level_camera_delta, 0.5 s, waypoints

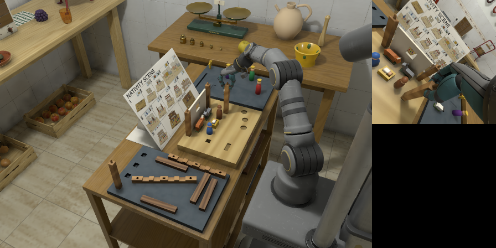R 143 862 1201, 1 100 2, -89 1 46, 17, tips 13 22 105, 18 52 106, 3 53 105. Base. Camera 1052, -3 67 74, 100 5 0

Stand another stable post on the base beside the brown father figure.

R500524500500500500485t501503500i500497499m500500500 B500500500
